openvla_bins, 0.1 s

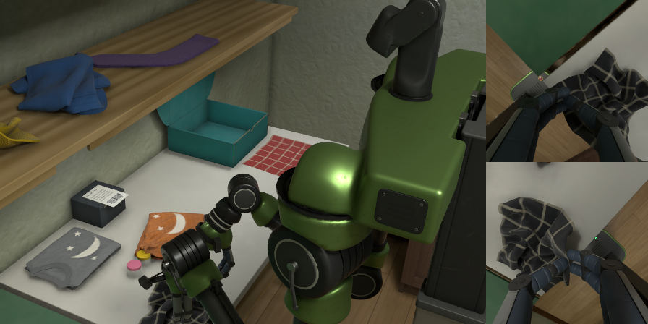R -73 273 1431, -3 87 50, 96 -12 27, 0, tips 0 -7 142, 12 8 145, -12 9 145. L -142 337 1314, -3 87 49, -32 -48 82, 0, tips 0 4 145, 12 -4 147, -12 -5 147. Base. Camera 1040, 3 -87 -49

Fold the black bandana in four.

128 128 128 128 128 128 0 128 128 128 128 128 128 128 128 128 129 129 129 128 128 128 0 128 129 128 128 128 128 128 128 128 128 128 128
